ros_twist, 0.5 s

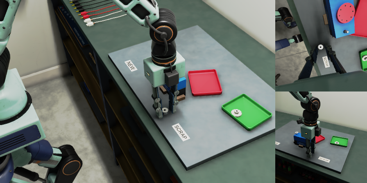R 442 -190 43, 1 0 -100, 100 -6 1, 31. Base. Camera 78 -808 761, 31 68 -67, 88 -47 -7

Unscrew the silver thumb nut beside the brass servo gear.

twist: {linear: {x: 0.011, y: 0.022, z: 0.150}, angular: {x: -0.01, y: 0.01, z: -0.58}}
gripper: {position: 0.031}
cmd_vel: {linear: {x: 0.000, y: 0.000}, angular: {z: 0.000}}
